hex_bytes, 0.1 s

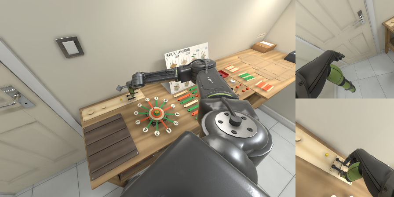R -112 544 534, -2 100 4, -47 -5 88, 9, tips 15 30 124, 15 63 125, 7 44 74, -10 40 66, -22 40 59. L -570 264 -174, 0 100 0, 66 0 -75, 96, tips 15 12 123, 21 -106 124, 4 -106 125, -13 -107 122, -28 -104 102. Base. Head -41 48. Camera 607, 0 74 67, 100 0 0

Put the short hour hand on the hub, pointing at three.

80680E82A800800800E7A8008008008008008008008008008008008008008008008008057FF800800800000800800800800800800800800800800800800800800800800800800800800
